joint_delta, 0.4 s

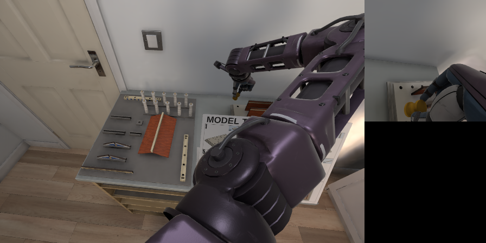R joints 47 117 -79 104 64 -66 110, 188 -627 175, 1 4 -100, -28 -96 -4, 10, tips 12 23 105, 13 54 106, 5 37 60, -8 34 53, -18 34 48. Torso joints 747. Base. Head -56 50. Camera 92 -68 614, 36 -53 -77, -83 -56 0

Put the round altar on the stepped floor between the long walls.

R441470512349607454503490t500504499i500496499m500500500r500500500l500500500 T501 E501500
